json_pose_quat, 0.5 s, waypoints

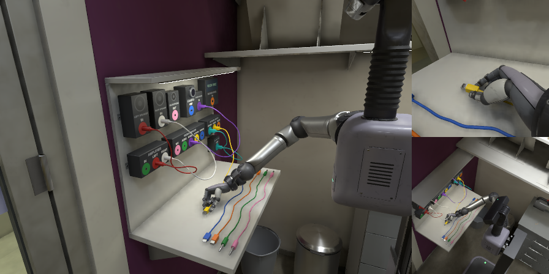R 520 -51 10, 2 77 -64, 100 -3 0, 3, tips 14 27 105, 14 49 106, 6 37 58, -8 34 52. Base. Camera 163 663 534, 42 -86 -30, -90 -43 -4
{"arm": {"position": [0.520, -0.051, 0.010], "rotation": [0.294, -0.649, -0.632, -0.303], "gripper": 0.003, "thumb": [0.014, 0.027, 0.105], "index": [0.014, 0.049, 0.106], "middle": [0.006, 0.037, 0.058], "ring": [-0.008, 0.034, 0.052]}, "base": [0.000, 0.000, 0.000]}

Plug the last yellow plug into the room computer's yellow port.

{"arm": {"position": [0.520, -0.051, 0.033], "gripper": 0.000, "thumb": [0.013, 0.035, 0.103], "index": [0.015, 0.040, 0.103], "middle": [0.006, 0.037, 0.055], "ring": [-0.008, 0.035, 0.050]}, "base": [0.001, 0.000, 0.001]}
